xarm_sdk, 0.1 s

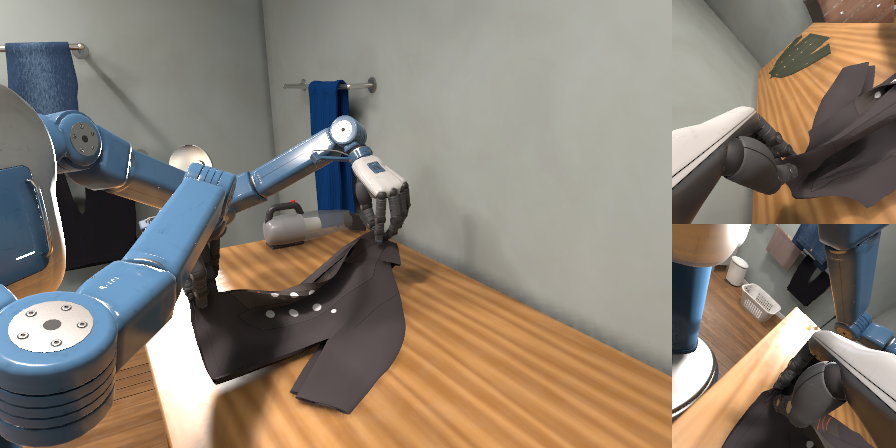R 327 279 144, 1 4 -100, -79 61 2, 3, tips 17 46 175, 28 70 178, 5 72 179, -17 70 173, -39 121 157. L 622 662 173, 7 2 -100, -79 61 -4, 1, tips 26 -53 177, 36 -78 180, 6 -73 178, -16 -65 171, -39 -72 155. Camera 932 -525 572, -33 90 -29, 94 32 -5
right.set_servo_cartesian([327.2, 279.4, 144.0, 179.1, 2.1, -127.8])
right.set_gripper_position(17)
right.move_thumb(17.5, 46.5, 175.1)
right.move_index(27.6, 69.5, 177.7)
right.move_middle(5.0, 71.6, 179.0)
right.move_ring(-17.2, 69.8, 172.9)
right.move_little(-39.4, 120.8, 156.7)
left.set_servo_cartesian([622.1, 662.3, 173.4, -177.7, 3.2, -127.8])
left.set_gripper_position(4)
left.move_thumb(26.1, -53.5, 176.5)
left.move_index(36.2, -77.5, 180.3)
left.move_middle(5.6, -73.3, 178.4)
left.move_ring(-16.4, -65.4, 171.0)
left.move_little(-39.5, -72.4, 155.3)

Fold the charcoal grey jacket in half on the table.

right.set_servo_cartesian([304.5, 302.7, 118.0, 178.8, 1.4, -127.3])
right.set_gripper_position(0)
right.move_thumb(24.9, 79.8, 162.8)
right.move_index(27.6, 49.6, 168.9)
right.move_middle(6.7, 59.1, 172.1)
right.move_ring(-17.4, 70.2, 172.8)
right.move_little(-39.1, 126.9, 154.7)
left.set_servo_cartesian([593.7, 691.2, 137.6, -178.9, 1.7, -126.8])
left.set_gripper_position(0)
left.move_thumb(26.3, -92.3, 159.4)
left.move_index(27.6, -49.2, 168.1)
left.move_middle(6.6, -61.3, 172.3)
left.move_little(-39.4, -72.4, 155.3)
